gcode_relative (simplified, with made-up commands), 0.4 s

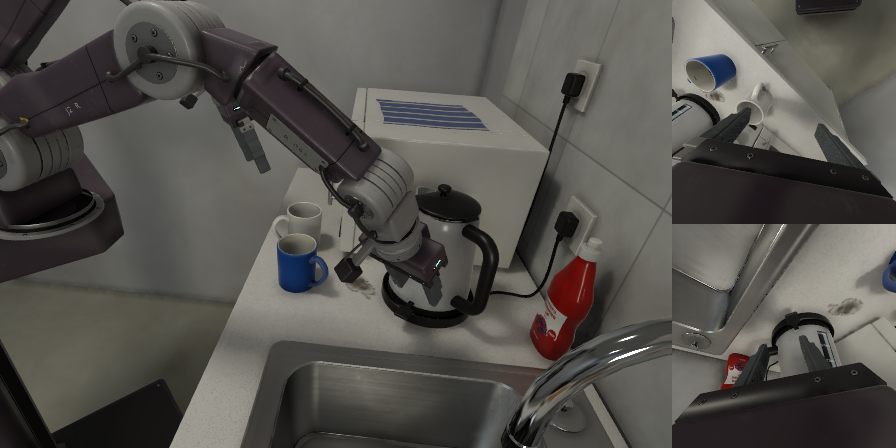R 486 -566 1028, 54 3 -84, -10 99 -3, 52. L 461 -100 1097, 29 -21 -93, 26 96 -14, 110. Camera 55 -835 1421, 58 64 -50, 76 -64 6

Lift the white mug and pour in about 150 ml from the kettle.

T1 G91 G1 X12.8 Y-16.0 Z34.4 A-0.9 B-2.0 C-7.7 S52.5
T2 G91 G1 X12.6 Y-34.5 Z-34.5 A-3.8 B-11.8 C-7.2 S110.0
